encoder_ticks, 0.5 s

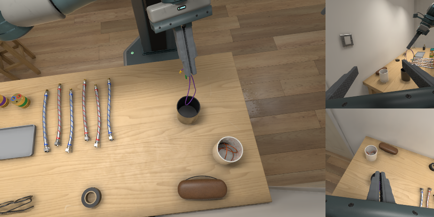R joints 94 12 -82 116 62 -96 -92, 589 70 286, 55 13 -82, 22 -97 0, 3. L joints 5 45 38 102 -64 79 -47, 536 481 316, 63 -77 -7, -77 -64 2, 128. Torso joints 712. Camera 853 -1 751, -34 -2 -94, 11 99 -6
3119,2186,1110,3368,2757,961,1003,3,2106,2560,2482,3205,1317,2947,1510,128,712

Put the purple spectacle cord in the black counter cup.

3097,2196,1090,3390,2728,968,1018,6,2106,2560,2482,3205,1317,2947,1510,128,712
